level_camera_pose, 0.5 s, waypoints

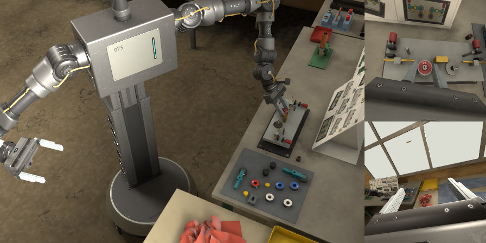R -448 972 750, 96 7 -26, -27 5 -96, 110. L 408 1365 1323, 48 79 -38, -62 0 -79, 35. Camera 1435, -3 73 68, 100 5 0
R388743438596507474473505404110 L602841581548579462438500421035

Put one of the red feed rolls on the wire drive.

L602841581548579462438500421050
